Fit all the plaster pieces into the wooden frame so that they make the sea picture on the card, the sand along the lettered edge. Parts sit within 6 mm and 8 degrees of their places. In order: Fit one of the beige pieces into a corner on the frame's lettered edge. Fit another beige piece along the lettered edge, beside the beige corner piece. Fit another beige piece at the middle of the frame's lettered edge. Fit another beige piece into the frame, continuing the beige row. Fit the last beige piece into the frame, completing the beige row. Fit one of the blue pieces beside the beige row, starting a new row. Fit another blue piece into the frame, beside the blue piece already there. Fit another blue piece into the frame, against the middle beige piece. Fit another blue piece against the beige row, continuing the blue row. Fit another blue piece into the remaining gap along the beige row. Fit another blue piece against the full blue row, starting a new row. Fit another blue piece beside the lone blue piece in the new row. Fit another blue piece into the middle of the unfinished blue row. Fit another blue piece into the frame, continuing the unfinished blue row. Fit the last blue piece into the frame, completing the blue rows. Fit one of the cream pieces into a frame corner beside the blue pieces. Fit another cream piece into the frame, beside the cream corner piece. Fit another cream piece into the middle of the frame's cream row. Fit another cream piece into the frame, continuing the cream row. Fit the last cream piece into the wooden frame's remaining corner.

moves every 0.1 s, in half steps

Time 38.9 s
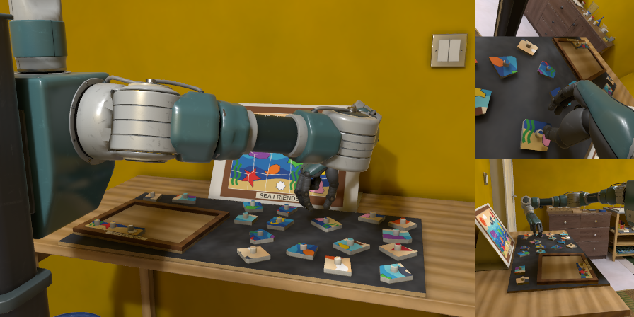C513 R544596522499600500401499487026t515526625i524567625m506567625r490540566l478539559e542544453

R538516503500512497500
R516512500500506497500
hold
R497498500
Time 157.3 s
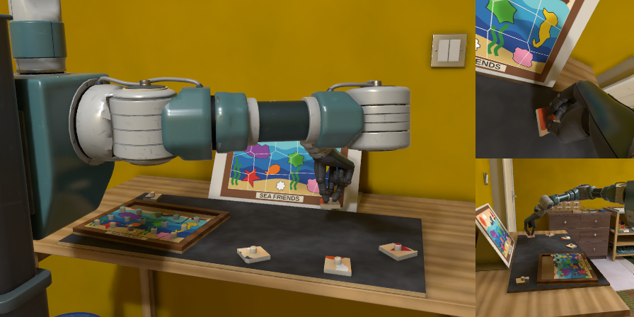C513 R549594530501600500569500572005t515536624i524556625m506557625r490542556l478541551e549532431

R401500520500438503500
R402500519500438503500
R404498520501438502500
R402498522501438502500e497494525
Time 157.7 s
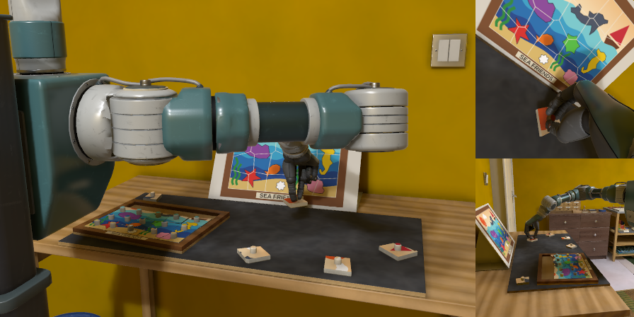C513 R529594535500600500530500595005t515536624i524556625m506557625r490542556l478541551e549533434

R401498520500438500500
R404498520500440500500
R404498520501440502500
R404498520500438503500
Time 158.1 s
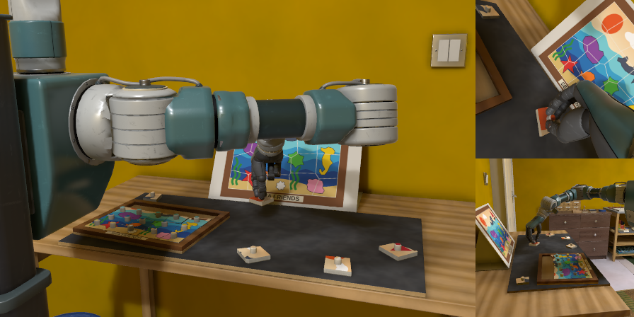C513 R509594539501600500486500599005t515536624i524556625m506557625r490542556l478541551e547532442

R402500519498438501500
R402500519500438500500e479502563
R401498520501438502500e474506564
R404498520501438502500e470510568
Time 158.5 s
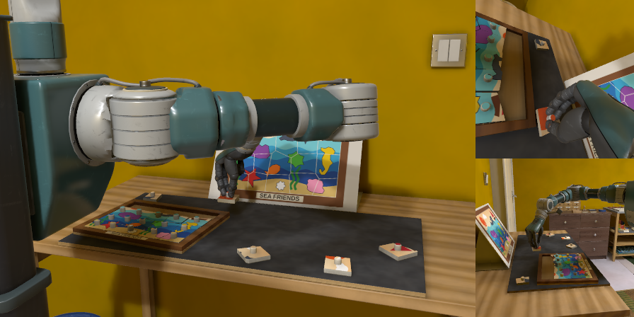C513 R488593544500600500443500582005t515536624i524556625m506557625r490542556l478541551e542533455

R402500519500438500500
R404500520500438500500
R402498522500438500500
R402500519500438500500
